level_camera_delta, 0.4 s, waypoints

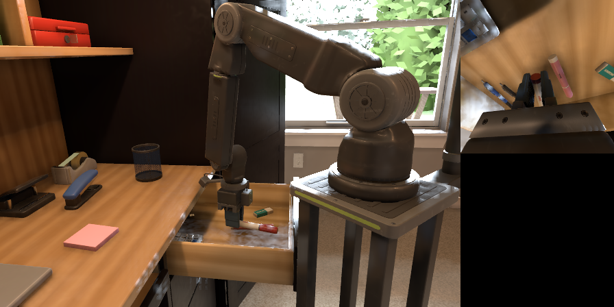R -5 437 797, -2 100 1, 40 0 92, 15. Camera 486, -1 29 96, 100 4 0

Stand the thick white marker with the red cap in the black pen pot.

R428365545529515535485
